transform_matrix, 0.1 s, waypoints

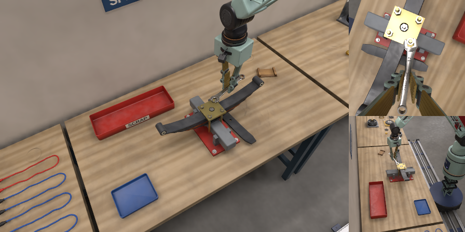R 808 31 167, 0 0 -100, 97 24 0, 16. Base. Camera 224 539 960, 57 -23 -79, -48 -87 -9
matrix: -0.236 0.972 0.000 0.808 0.972 0.236 0.002 0.031 0.002 0.000 -1.000 0.167; gripper: 0.016
base: 0.000 0.000 0.000

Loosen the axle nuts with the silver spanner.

matrix: -0.239 0.971 -0.003 0.807 0.971 0.239 -0.003 0.034 -0.002 -0.003 -1.000 0.167; gripper: 0.000
